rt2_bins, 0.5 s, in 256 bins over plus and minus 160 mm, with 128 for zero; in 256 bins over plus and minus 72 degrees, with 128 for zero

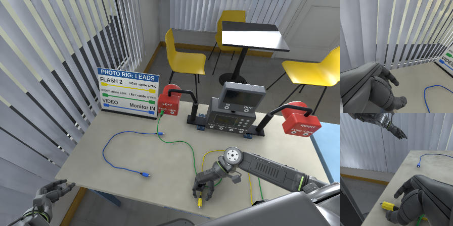R 218 -170 26, -62 32 -72, 45 89 0, 18, tips 12 18 104, 13 60 105, 5 37 62, -9 34 55, -18 33 50. L 360 281 129, 56 -53 -63, -56 -81 17, 15, tips 12 -20 104, 12 -59 105, 6 -37 63, -8 -34 56, -18 -33 50. Base. Head -15 50. Camera 125 -20 685, 62 -17 -77, -26 -97 0

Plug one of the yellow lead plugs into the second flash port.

0 126 130 120 128 128 128 206 128 131 128 128 126 128 128 128 128 128 128 128 128 128 128 128 128 128 128 128 128 206 128 128 128 128 128 128 128 128 128 128 128 128 128 128 128 128 128 128 128 128
